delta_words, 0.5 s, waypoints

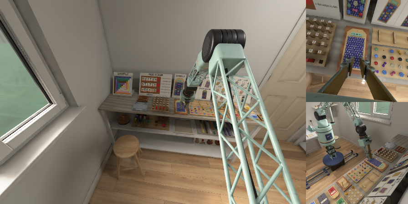R 314 755 950, 5 92 39, 99 0 -14, 25. Base. Camera 821, 0 59 81, 100 0 0

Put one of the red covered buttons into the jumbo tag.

R right 93 down 6 tipaway 0 B500500500
